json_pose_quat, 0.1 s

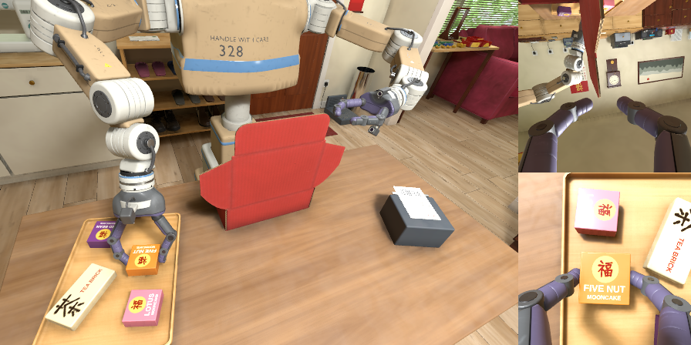R 557 -395 863, 41 -12 -91, -28 -96 0, 50, tips 0 -33 146, 0 33 146. L 515 62 1099, 21 -98 -5, 98 20 6, 28, tips 0 23 146, 0 -22 146. Base. Camera 908 -340 1353, -68 36 -64, 39 92 9
{"right": {"position": [0.557, -0.395, 0.863], "rotation": [0.029, 0.967, -0.139, 0.214], "gripper": 0.050, "thumb": [0.000, -0.033, 0.146], "index": [0.000, 0.033, 0.146]}, "left": {"position": [0.515, 0.062, 1.099], "rotation": [0.548, 0.472, 0.549, -0.418], "gripper": 0.028, "thumb": [0.000, 0.023, 0.146], "index": [0.000, -0.022, 0.146]}, "base": [0.000, 0.000, 0.000]}

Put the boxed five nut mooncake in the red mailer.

{"right": {"position": [0.534, -0.381, 0.905], "rotation": [0.024, 0.969, -0.119, 0.214], "gripper": 0.035, "thumb": [0.000, -0.019, 0.143], "index": [0.000, 0.012, 0.142]}}
